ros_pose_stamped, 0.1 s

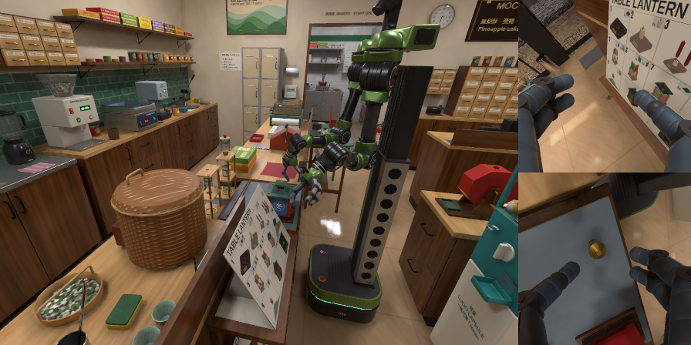R 404 89 974, -27 7 -96, -93 25 28, 53, tips 0 -35 146, 12 34 147, -12 34 147. L 341 638 1161, 27 86 -44, 73 -47 -49, 65, tips 0 41 145, 12 -40 146, -12 -40 146. Base. Camera 333 1383 1611, 19 -89 -42, -98 -22 1
right_pose: {position: {x: 0.4042, y: 0.0888, z: 0.9738}, orientation: {x: 0.602, y: -0.786, z: -0.109, w: 0.087}}
right_gripper: {position: 0.0528}
right_thumb: {thumb_x: 0.0000, thumb_y: -0.0355, thumb_z: 0.1457}
right_index: {index_x: 0.0115, index_y: 0.0344, index_z: 0.1468}
right_middle: {middle_x: -0.0115, middle_y: 0.0344, middle_z: 0.1468}
left_pose: {position: {x: 0.3414, y: 0.6384, z: 1.1609}, orientation: {x: -0.797, y: -0.287, z: -0.320, w: 0.424}}
left_gripper: {position: 0.0645}
left_thumb: {thumb_x: 0.0000, thumb_y: 0.0414, thumb_z: 0.1453}
left_index: {index_x: 0.0115, index_y: -0.0402, index_z: 0.1463}
left_middle: {middle_x: -0.0115, middle_y: -0.0402, middle_z: 0.1463}
base: {forward: 0.0000, left: 0.0000, turn_left: 0.000}

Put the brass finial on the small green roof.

right_pose: {position: {x: 0.4038, y: 0.0875, z: 0.9463}, orientation: {x: 0.601, y: -0.787, z: -0.110, w: 0.085}}
right_gripper: {position: 0.0427}
right_thumb: {thumb_x: 0.0000, thumb_y: -0.0311, thumb_z: 0.1457}
right_index: {index_x: 0.0115, index_y: 0.0300, index_z: 0.1468}
right_middle: {middle_x: -0.0115, middle_y: 0.0300, middle_z: 0.1468}
left_pose: {position: {x: 0.3411, y: 0.6383, z: 1.1608}, orientation: {x: -0.797, y: -0.287, z: -0.320, w: 0.424}}
left_gripper: {position: 0.0643}
left_thumb: {thumb_x: 0.0000, thumb_y: 0.0411, thumb_z: 0.1452}
left_index: {index_x: 0.0115, index_y: -0.0402, index_z: 0.1464}
left_middle: {middle_x: -0.0115, middle_y: -0.0402, middle_z: 0.1464}
base: {forward: 0.0001, left: 0.0001, turn_left: 0.000}
